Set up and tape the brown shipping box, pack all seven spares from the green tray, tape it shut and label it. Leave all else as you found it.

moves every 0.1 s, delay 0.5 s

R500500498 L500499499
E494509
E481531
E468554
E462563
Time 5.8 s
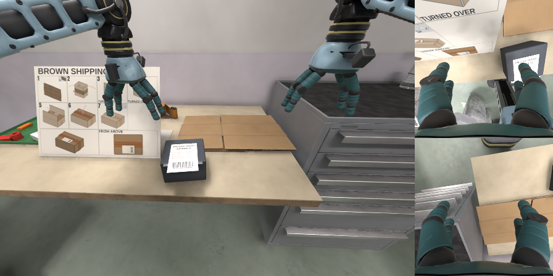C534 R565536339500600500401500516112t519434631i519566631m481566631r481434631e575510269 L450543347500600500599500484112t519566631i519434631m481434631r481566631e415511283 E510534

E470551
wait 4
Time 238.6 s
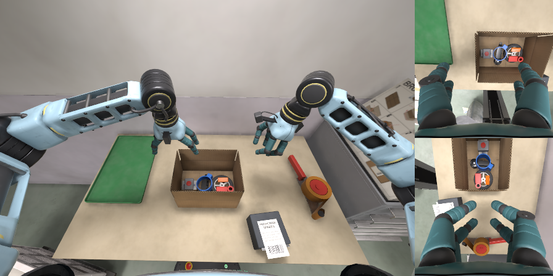C550 R544600326474597500499500600024t519480631i519520631m481519631r481481631e610574276 L473600325500599510600500501112t519566631i519434631m481434631r481566631e403557291 E500550

R500530499e500527500 L500530499e500527500
R500530499e499527500 L500529499e500528500
R500526499e499526501 L499526499e500526500
R499525499e499526501 L499525498e500526500
R499524499e499525501 L499524498e501525500
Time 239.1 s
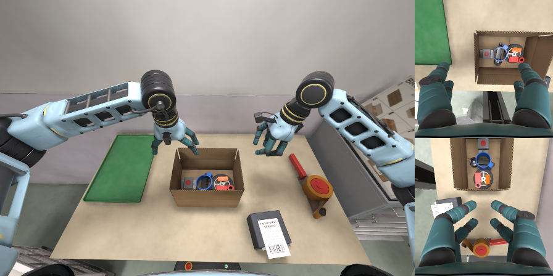C550 R544601326474597500499500600024t519480631i519520631m481519631r481481631e610573276 L473600325500599510600500501112t519566631i519434631m481434631r481566631e403556291 E500550

R499523499e499524501 L499523499e501524501
R500518499e499522502 L500518499e501522501
Re499516503 Le501515501
hold
hold
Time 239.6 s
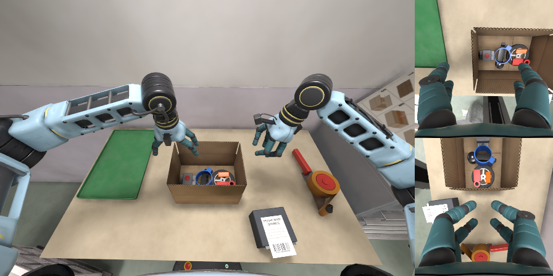C550 R544602326474597500499500600024t519480631i519520631m481519631r481481631e610574275 L473602325500599510600500501112t519566631i519434631m481434631r481566631e403556291 E500550

L499500499
hold
hold
hold
R496515496 L500518498500501500500
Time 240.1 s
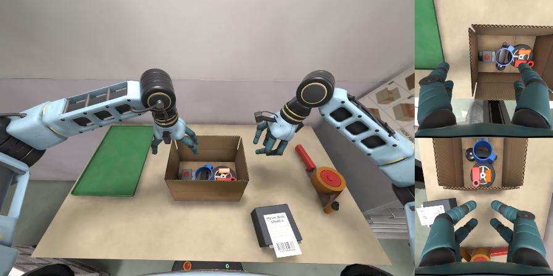C550 R544600326474597500499500600024t519480631i519520631m481519631r481481631e609574275 L473599325500599510600500501112t519566631i519434631m481434631r481566631e403557291 E500550

R493531493500501500500 L501536497
R490545494 L504549497
R489547496 L508548498
R487534498501500501500 L513535498
R484517499501500503500 L518519498
R482503499501500504500 L520507498
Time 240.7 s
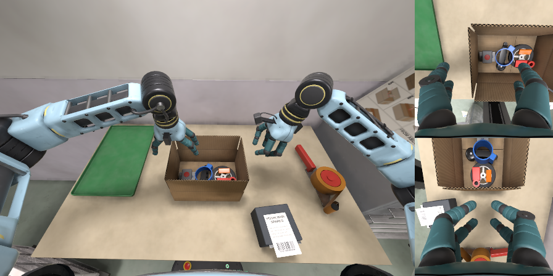C550 R543603325474597500499500600024t519480631i519520631m481519631r481481631e609574275 L473603325500599510600500500112t519566631i519434631m481434631r481566631e403557291 E500550

R480497499500500505500 L522502498
R478498499500500508500 L519501498
R475502499500500511500 L517502499m500501501
R473506499501501515500 L514502499
R473510498501500518500 L514503499i500502501m500503502
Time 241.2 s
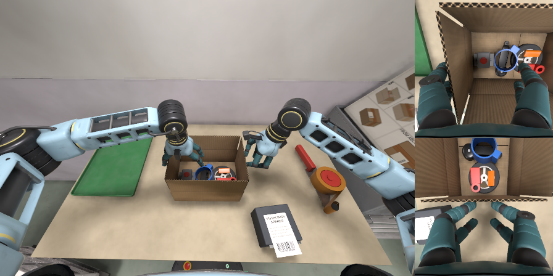C550 R538617324472596500500500600024t519480631i519520631m481520631r481481631e608580273 L478618325500599510600501500112t519566631i519434631m481434631r481566631e406565292 E500550

R476517498501500523500 L513503500m500505502
R481523499500500527500 L514505502i500504502m500507503
R488527499500500531500 L516510504i500505502m500508503
R496527500501501532500t500499500 L518514505i500507503m500510504
R500521500501501524500r500499500 L514512504i500507503m500511504
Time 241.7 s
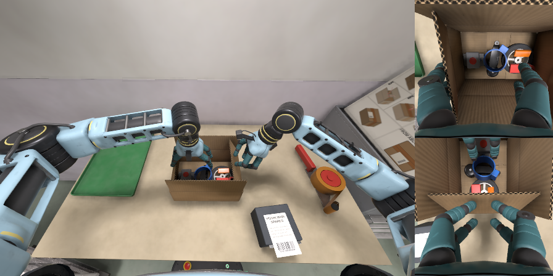C550 R528618324459591500501500600023t518480631i519520631m481520631r481481631e606584274 L486619325500599510600500500112t519566631i519431630m481430629r481566631e413566295 E500550

Li500507503m500512504
Lm500512504
Rm500501500 Li500506502m500512504
Rm500502500 Lm500511504
R500502499 L501500500m500511504
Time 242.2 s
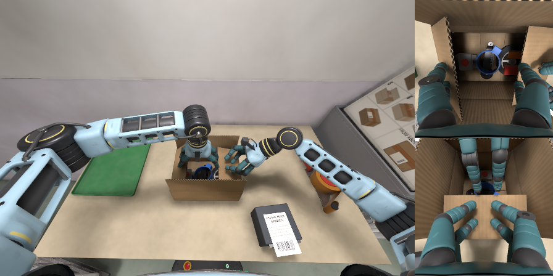C549 R521627325425566500500500600024t519480631i519520631m481520631r481481631e607592264 L492623326499599510600501500112t519566631i519431630m481429629r481566631e419567298 E500550

Rm500502501r500499501 L501500500500501499500m500511504
Rm500502501 Li500503501
Li500502501
Rm500503501
R500502500500500501500t500505500i500495500m500496500r500504500 L502503501i500501500
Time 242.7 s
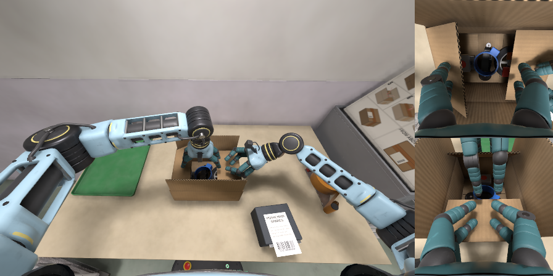C549 R521628325421561500501500600024t519480631i519520631m481519631r481480631e607594261 L493624327499599510600501500112t519566631i519435632m481433630r481566631e421568298 E500550

R501502501500500503500r500505500 L505510503
R503500501500499504500m500495500 L507518504i500501500
R508494501500499500500t500505500i500495500m500495500r500506500 L507524504i500499500
R517485498501500492500t500505500i500495500m500495500 L505523503501500499500
R530473492503502479500t500505500m500495500r500506499 L505516501i500498499
R532462484504503469500t500505500i500495500m500495500r500506500 L505509500
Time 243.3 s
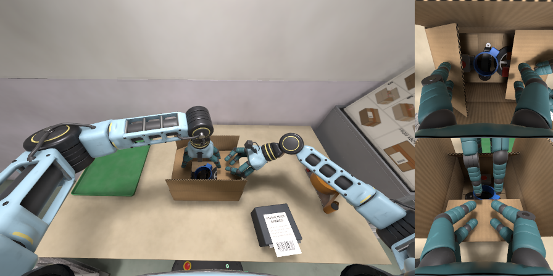C549 R521629325421561501501500600023t519481631i519519631m481519631r481480631e607594261 L493624327499599510600501500112t519566631i519436632m481434631r481566631e421568298 E500550

R521456475506504463500t500505500i500495500m500495500r500505500 L504504499
R505453469507504462500t500505500i500495500m500495500r500505500 L503502499i500499500m500508503
R491451465509505461500t500504500i500495500m500495500r500505500 Lr500502499
R482457465509505463500t500502499i500497499m500497499r500503499
R477474467510504469500t500511495i500483492m500484492r500516492e459493558 Lm500507502r500503499
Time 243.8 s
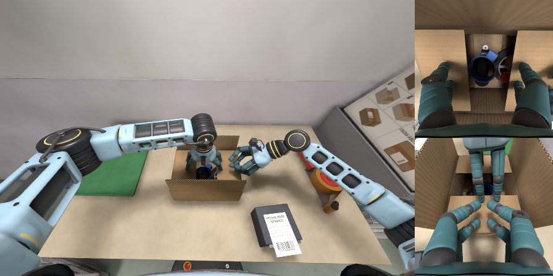C550 R526624324425566501501499600007t519489631i519512631m481512631r481487631e611590260 L495632328499600510600501500112t519566631i519435632m481435632r481565631e424571298 E500550

R474490469509503475500t500510495i500485493m500486493r500514493e459488553
R474501471508501480500t500504499i500495498m500496498r500505498e459484546 Lm500506502r500503499
R478507476507501484500t500502499i500496498r500504498e464481538 Lm500505502
R486512486504500490500e479482524
R494514495m500496498r500504498e493484511 Lm500504501r500503499
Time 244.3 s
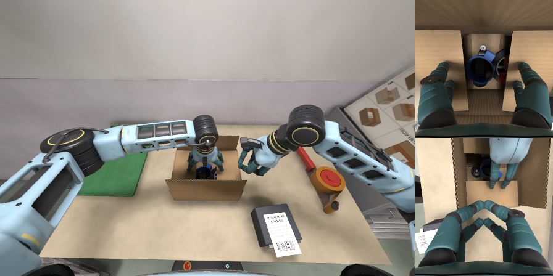C549 R530606312470594514503486599000t519494631i519507632m481507631r481493631e610580272 L497632328499599510600501500112t519566631i519434631m481436632r481564631e425572298 E500550

R499514502500500499500e504490502
R501512506501500500500i500496498e506494499 Lm500503501
R501509508503500500500t500505498i500492496m500493497r500508497e504496499 Lm500503501
R501508512505500500500m500493497r500506498e504499498 Lm500502501
R501510516508500500500
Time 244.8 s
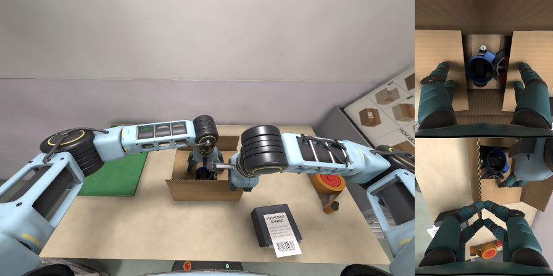C550 R521606301499596526500474596000t519494631i519507631m481506631r481493631e595574290 L497633328500599510600500500112t519566631i519434631m481436632r481566631e425572298 E500550

R501512521511500500500i500492497m500492497
R501515524514500500500i500490496r500507497 L500502500
R501515523514500500500 Lm500502501r500502500
R501512515m500490496r500504498 Lm500501500
R501507507505500500500
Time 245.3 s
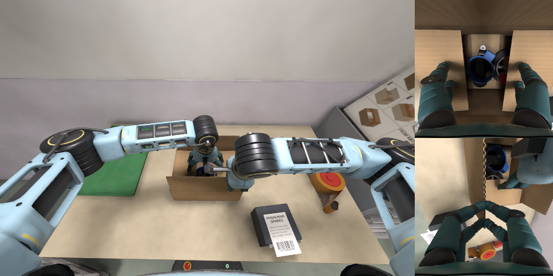C549 R520610304500596530500470596000t519496630i519507630m481506630r481495630e595570291 L497633328500599511600500500112t519566631i519434631m481436632r481567631e425572299 E500550

Rt500503499i500491496m500491496r500504498 Lr500501499
hold
Ri500491496r500505498 Lm500501500
Rm500491496 L500500500m500500501
R500504502501500500500 L497487504m500500501
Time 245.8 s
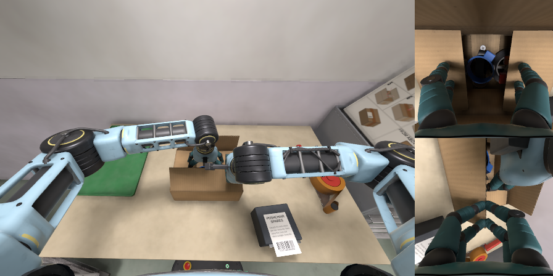C549 R520614313500589546500454589000t519497629i519507631m481507631r481497629e596571290 L497633328500599510600500500112t519566631i519434631m481435632r481567631e425572299 E500550

R500506505504500500500 L493469510m500500501
R500509507506500500500 L489454515504500500500m500500499
R500512508508500499500 L487447517508500500500m500500499r500499500
R500517508508500499500 L487445517516500500500m500499499
R500521507508500500500 L487446519523500500500
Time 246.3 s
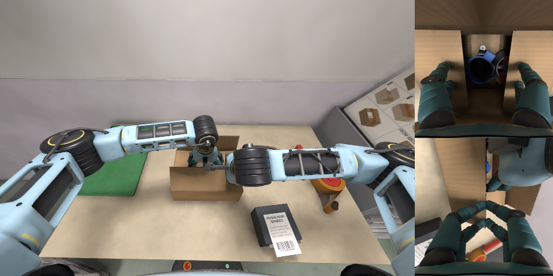C549 R520614314500588547500453588000t519497630i519508631m481507631r481496630e596572290 L497633328500599510600500500112t519566631i519434631m481435631r481566631e425572299 E500550

R500524505507500500500i500489496m500490496 L490454529526500500500
R500524503506500500500t500505498i500488495m500488495r500508497 L495464541524500500500
R500523501501500500500i500487494 L498481550521499500500
R501523500495500500500e500504498 L500496553518499500500
R501521499490500500500t500505498i500486494m500486494r500508496 L500514542513500500500
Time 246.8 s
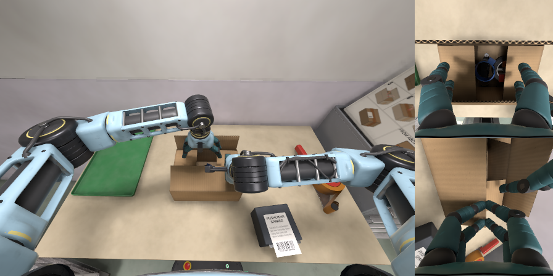C550 R520618317500584555500445584000t519497630i519508631m481507631r481496630e596573289 L493615334500598519600500500112t519566631i519434631m481435631r481566631e420563299 E500550

R500518499488500500500t500506497i500485493m500485493r500509495 L500527527509500500500
R500513499489500501500t500507497i500484492m500484492r500510495 L500531504
R500508499492500501500i500482491m500483491r500512494 L500526485501500500500
R500505498t500508496i500481490m500481490r500512493 L499518471497501500500
Rt500508496i500479489m500480489r500513493 L499511464495500500500
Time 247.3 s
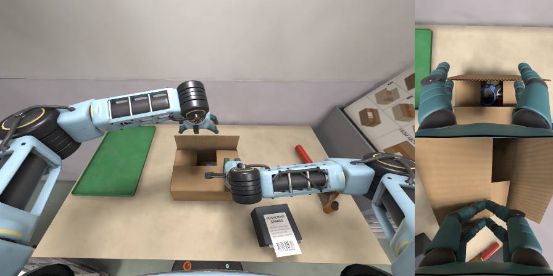C550 R520627318500581559500441581000t519497630i519508632m481508632r481497630e596577287 L490602352500586550600500500112t519566631i519434631m481434631r481566631e418557299 E500550

Rt500508496i500478489m500478489r500513493 L499512463492500500500
R500504499t500509495i500477487m500477487r500514492 L500517463490500500500r500499501
Ri500476486m500476486r500515491 L500524467487500500500
Rt500510495i500474486m500475486r500516491 L500529471486500500500
Ri500473485m500474485r500517490 L499535479485500500500
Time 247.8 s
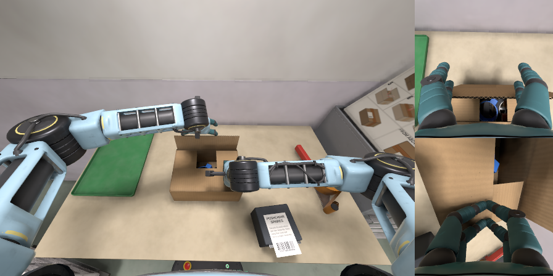C550 R520631318500588548500452588000t519499629i519509632m481509632r481499629e596577287 L490611354500583556600500500112t519566631i519434631m481434631r481566631e418562299 E500550

Rt500511494i500472484m500472484r500518489 L499538487486500500500
Rt500512494i500471483m500471483r500519489 L499530493490500500500
Rt500513493i500470482m500470482r500520488 L499518498
Ri500469481m500469481r500521487
Rt500514492i500468480m500468480r500522486 L500504500499500500500r500498501
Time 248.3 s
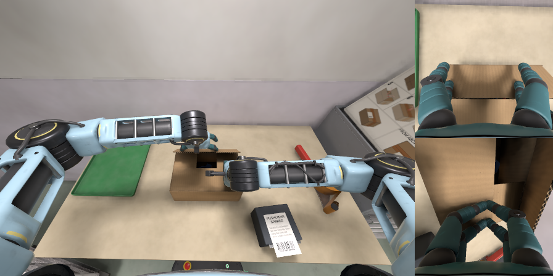C550 R520632318500588548500452588000t519500628i519509632m481509632r481499628e596577287 L491619340500590543600500500112t519566631i519434631m481434631r481566631e416565297 E500550

Rt500514491i500467478m500467478r500522484
Rt500515491i500466478r500523484
Rt500516490i500465476m500466476r500524483 Lm500501501
R501496497t500514492i500467478m500467478r500522485 L499495501t500489501i500510500m500510501r500489501
R504480490t500500498i500483489m500483489r500507495 L499479506t500487500i500512500m500513500r500487500
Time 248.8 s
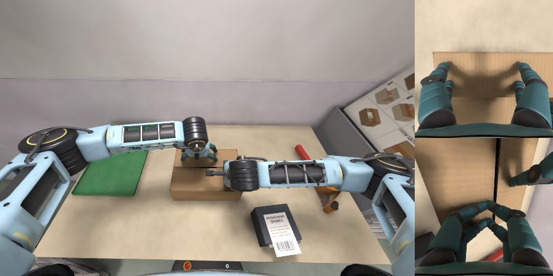C549 R520632318499588548500452588000t519500628i519509632m481509632r481500628e596577287 L490629337500595531600500500112t519566631i519434631m481434631r481567631e418569297 E500550

R508463487497503502500t500482503i500506498m500507498r500484503 L496464508499496498500t500488500r500488500
R512452491491510507500t500477502i500519499m500519499r500473503e514480497 L489456501496488493500t500489500i500510500m500512500r500489500
R513448500485519514500t500477503i500520501e517478495 L480454489492478486500t500488500i500510500m500512500r500489500
R514447510478529520500t500485501m500519501 L469456478489469480500t500488500i500511500m500512500r500489500
R519452516476528521500t500493500m500510500 L461459471486462476500t500496500i500510500m500512500r500489500
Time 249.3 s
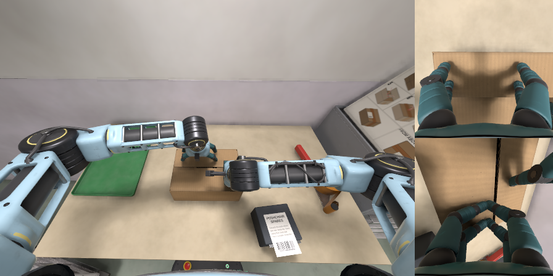C550 R520631318500588548500452588000t519500628i519509632m481509632r481500628e596577287 L490628337500595531600500500105t519560632i519438632m481436631r481564631e418569297 E500550

R532465519479512516500t500498500i500503500m500503500 L458461468484459474500t500495500i500509500m500505500r500490500
R547482519485490509500 L460463468481458474500i500503500m500505500r500496500
R562500519493468501500 L467467472477458476500i500504500m500504500r500496500
R571512519499454496500 L473471477473459478500t500495499i500508499m500510499r500491499
R575518519502447494500 L476475481471460479500t500499500i500501500m500502500r500498500e473493468
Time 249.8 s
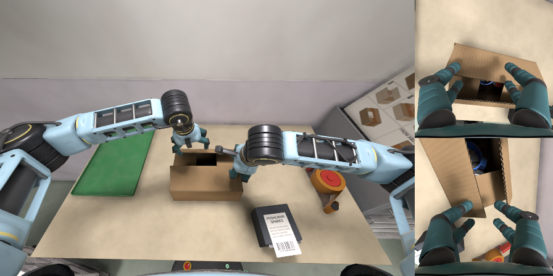C550 R525611317493595531529472592037t519473631i519526631m481527631r481474631e602569285 L483609334510597524595484527071t519542631i519454632m481454631r481546631e409564294 E500550

R576519519503445493500 L476476483470460479500t500501500i500501500e473490465
R575519518503444492500 L476476482470460478500e473490460
R575519518503444492500 L478478484474465481500m500499500
R575519517503444491500 L486485489483477487500
R575520518503444492500
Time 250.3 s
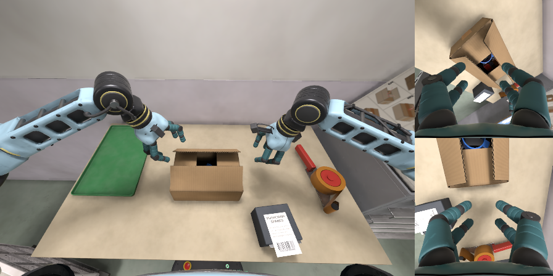C549 R548607325482598510501490599040t519472631i519528631m481529631r481472631e615564273 L469595322535593509551473582057t519536631i519463631m481463631r481536631e388563278 E500550

R575520518503444491500e499498502
R575520518503444491500
R575519518504444491500
R565517515503451492500
R542511508502468494500
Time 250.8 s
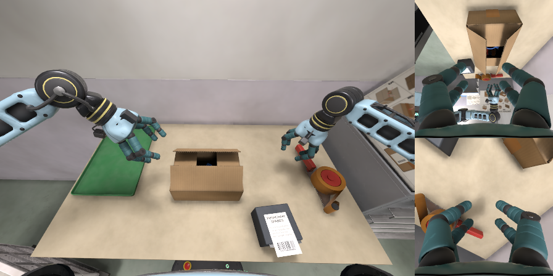C549 R581615334487599501426490567040t519472631i519528631m481529631r481472631e621562264 L461586315557582501501498600060t519538631i519462631m481462631r481538631e378558262 E500550

hold
R504501500501495498500
hold
hold
R500517500500499499500
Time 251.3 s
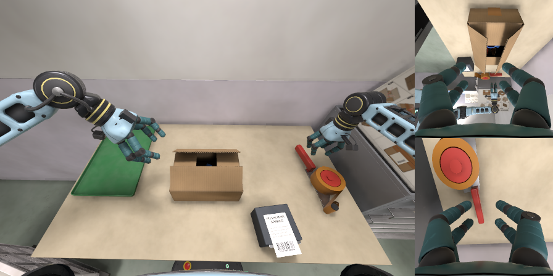C550 R612624342497600499400497494040t519472631i519528631m481529631r481472631e619563265 L461586315557582500500500600060t519538631i519462631m481462631r481538631e377558261 E500550

R500535501500498499500
R501547501
R500547501501498500500
R500540500
R500534499
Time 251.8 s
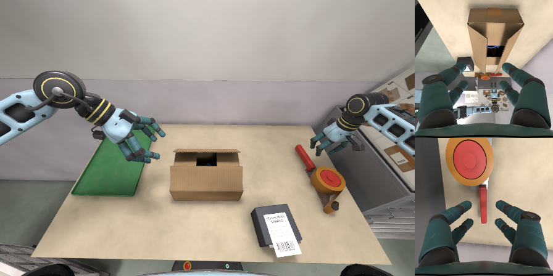C550 R615625342499600500401499486040t519472631i519528631m481529631r481472631e619563266 L461586315557582500500500600060t519538631i519462631m481462631r481538631e378558261 E500550

R500530499
R499527499
R499518499 L499500499
R499509499
hold
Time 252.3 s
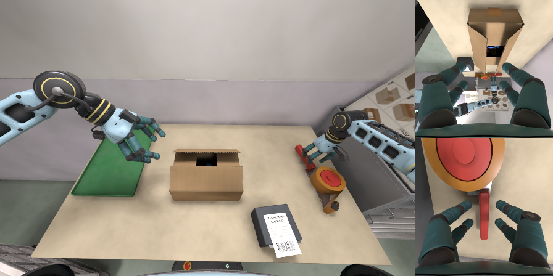C550 R615644343500600499401500483040t519472631i519528631m481529631r481472631e616569268 L461586315557582500500500600060t519538631i519462631m481462631r481538631e377558261 E500550

hold
hold
hold
hold
hold
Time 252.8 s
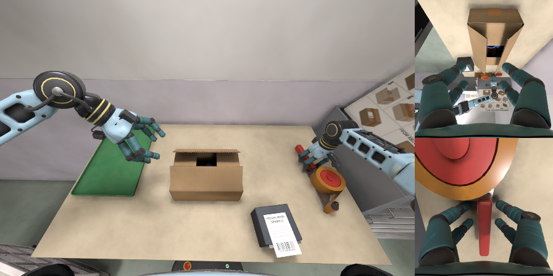C550 R615652343500600500401500483040t519472631i519528631m481529631r481472631e614573270 L461586315557582500500500600060t519538631i519462631m481462631r481538631e377558261 E500550

hold
Rt500505500i500495500m500495500r500505500
hold
R500499500t500505500i500495500
Rt500505500i500495500m500496500r500505500
Rt500505500i500495500m500496500r500505500
R499499499t500505500i500495500m500496500r500505500
Rt500505500i500495500m500496500r500505500
Rt500505500i500501500m500496500r500505500
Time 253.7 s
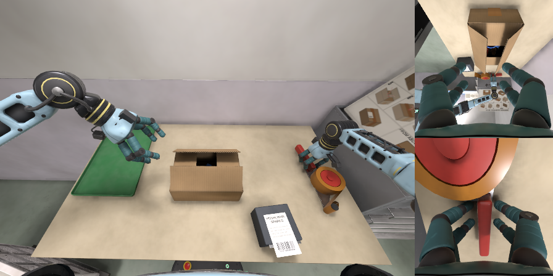C550 R615652343500600500401500483032t519476631i519524631m481525631r481476631e614573270 L461586315557582500500500600060t519538631i519462631m481462631r481538631e377558261 E500550

Rt500505500i500501500m500496500r500505500
Rt500500499m500499500r500499500
Rt500511495i500481493m500483494r500516493
Rt500522489i500465482m500467483r500532482
Rt500530483i500456471m500458471r500542471
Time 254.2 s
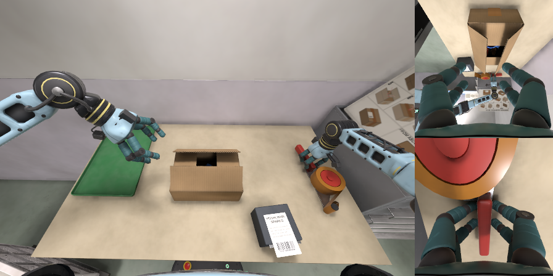C550 R615652343500600500401500483020t519483631i519519631m481520631r481482631e614573270 L461586315558582500500500600060t519538631i519462631m481462631r481538631e378558261 E500550

Rt500529483i500458472
Rr500540471
hold
R499493499
R499484499
R500467499
R500446498e510479495
R500430499500501499500e510476495
R501424502501502499500e508476495
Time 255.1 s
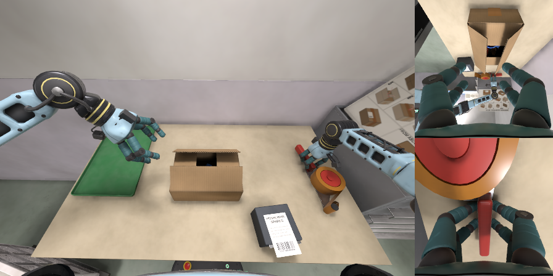C550 R615653343500600500401500483015t519486630i519517631m481517630r481486630e614573270 L461586315557582500500500600060t519538631i519462631m481462631r481538631e377558261 E500550

R506434510508505496500e507481494
R514451523519511493500e507487492
R520465533528516490500e507492488
R522471537533518490500e507493487
R519467536536517491500
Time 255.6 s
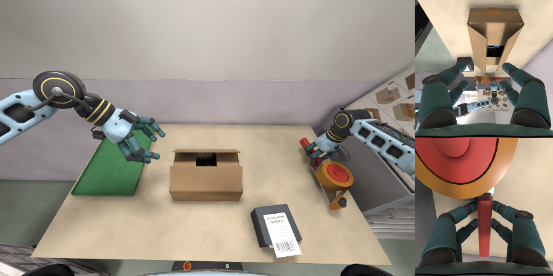C550 R615637343500600501401500483015t519486630i519517631m481517630r481486630e617567267 L461586315557582500500500600060t519538631i519462631m481462631r481538631e377558261 E500550

R515460533539515493500
R508452528540512496500
R501446523541508499500
R492441516541504503500
R483437510541500506500
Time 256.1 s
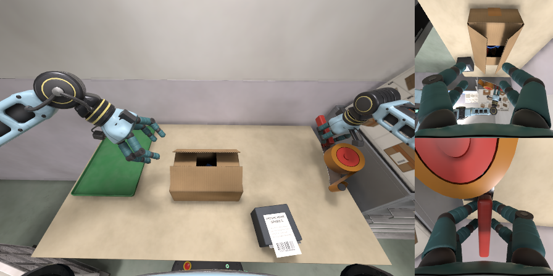C550 R622617354512595529401512502015t519486630i519517631m481517630r481486630e621561261 L461586315557582500500500600060t519538631i519462631m481462631r481538631e377558261 E500550

R473436503540495510500
R463437496537490513500
R453441490533485517500
R444447486528480520500
R438456487522477523500
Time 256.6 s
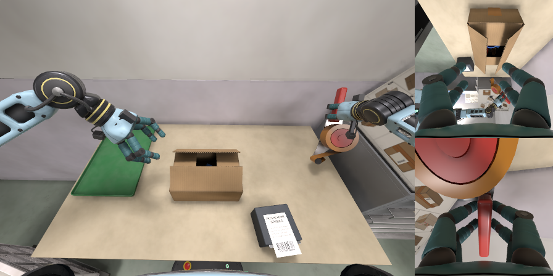C550 R626597368525563574404507526015t519486630i519517631m481517630r481485630e625557251 L461586315557582500500500600060t519538631i519462631m481462631r481538631e377558261 E500550

R433464492516476527500
R443475496509479524500
R463486498504486516500t500527484i500459471
hold
hold
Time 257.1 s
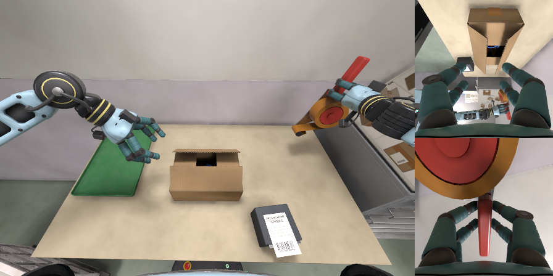C550 R610570368504518598403476509015t519486630i519517631m481517630r481486630e627551240 L461586315557582500500500600060t519538631i519462631m481462631r481538631e377558261 E500550

hold
hold
hold
R499498499
B499503499
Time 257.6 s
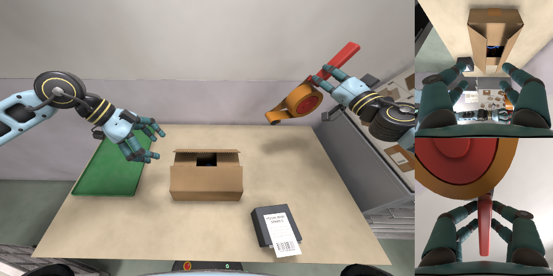C550 R590560366477501597415450481015t519486630i519517631m481517630r481486630e627551240 L461586315558582500500500600060t519538631i519462631m481462631r481538631e378558261 E500550

B496511494
B492523487
B488536480
B485546475
B483554470
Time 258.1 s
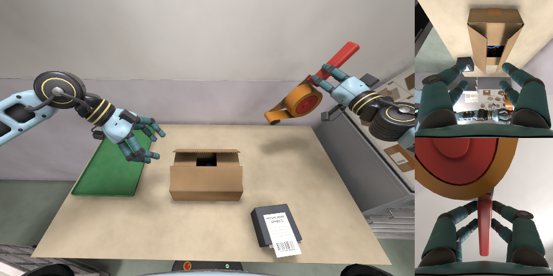C550 R589560366476501597416450480015t519486630i519517630m481517630r481486630e627551240 L461586315557582500500500600060t519538631i519462631m481462631r481538631e377558261 E500550

B482559467
B481561466
B481560467
B482556469
B484550472
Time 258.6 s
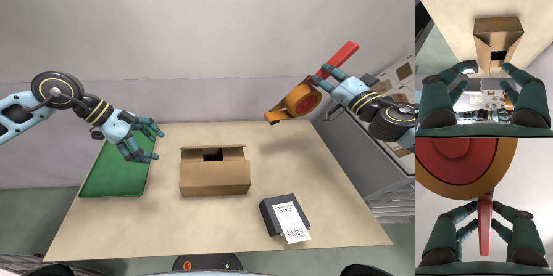C550 R588560366476501597416450480015t519486630i519517630m481517630r481486630e629551242 L460586315557582500500500600060t519538631i519462631m481462631r481538631e378558260 E500550

B487541477
B490530483
B494518490
hold
hold
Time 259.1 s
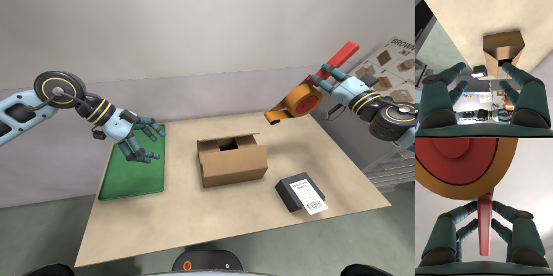C549 R589559366476501597416450480015t519486630i519517630m481517630r481486630e630552243 L461586315558582500500500600060t519538631i519462631m481462631r481538631e380559261 E500550

hold
hold
hold
hold
hold
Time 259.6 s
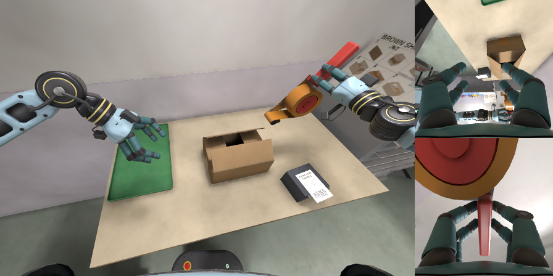C549 R590559366476501597416450480015t519486630i519517630m481517630r481486630e628552240 L461587316558582500500500600060t519538631i519462631m481462631r481538631e379559262 E500550

hold
hold
Rt500527485i500459472m500459470
hold
R499498498
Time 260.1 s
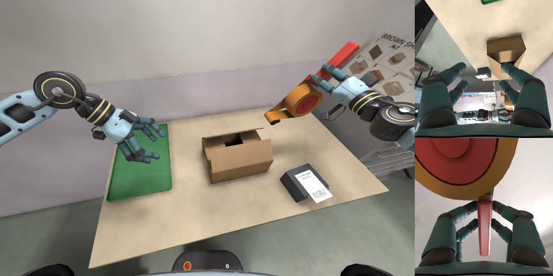C550 R589559366476501597416450480015t519486630i519517630m481517630r481486630e627551240 L461586315558582500500500600060t519538631i519462631m481462631r481538631e378558261 E500550

L500500499
R496502497501500496500 L516507509500498500500
R492508495503500489500 L538517522500495500500
R489513493504500484500 L557525533500492500500
R487516493505500482500 L567528539500490500500
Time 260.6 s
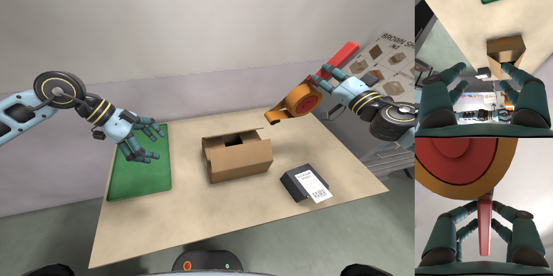C550 R589560366476501597416450480015t519486630i519517630m481517630r481486630e627551240 L461586315557582500500500600060t519538631i519462631m481462631r481538631e377558261 E500550

R487516492505501482500 L570529540501490500500
R487514491505500481500 L570529539502490500500
R487515491504500481500 L568529538502490500500
R486516491504500481500 L565530537502490500500
R487527493503500486500 L553535528502492500500
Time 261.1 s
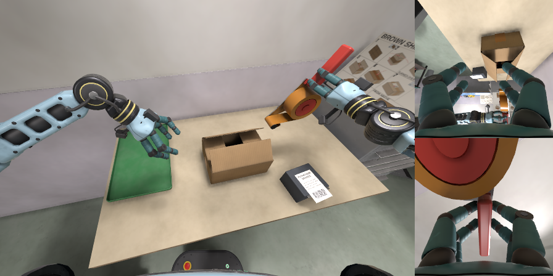C550 R587563365477501597410462479015t519486630i519517630m481517630r481485630e627552240 L474592324557582503494501600060t519538631i519462632m481462631r481538631e383563271 E500550

R489539495502500491500 L536542517
R490548496502500495500 L521547507
R491552496501500496500 L513548503501498499500
R491546496 L508543501
R493538497 L504536499t500499500
